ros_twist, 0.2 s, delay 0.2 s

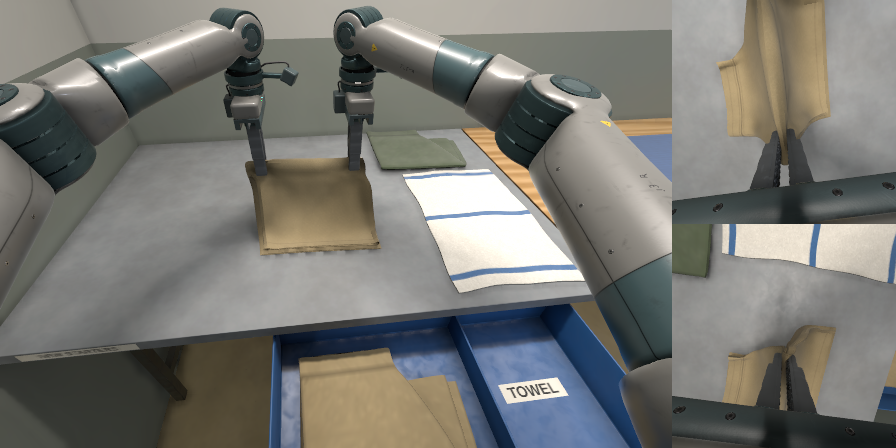R 752 -125 938, 0 0 -100, -100 1 0, 8. L 756 84 938, 0 0 -100, -100 2 0, 10. Base. Head -7 41. Camera 141 -10 1301, 74 -9 -66, -12 -99 0

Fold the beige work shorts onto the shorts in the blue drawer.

right_twist: {linear: {x: -0.001, y: 0.002, z: 0.103}, angular: {x: 0.00, y: 0.00, z: 0.00}}
right_gripper: {position: 0.007}
left_twist: {linear: {x: 0.001, y: -0.001, z: 0.108}, angular: {x: 0.00, y: 0.00, z: 0.00}}
left_gripper: {position: 0.008}
cmd_vel: {linear: {x: 0.000, y: 0.000}, angular: {z: 0.00}}
head: {pan: 0.00, tilt: 0.00}
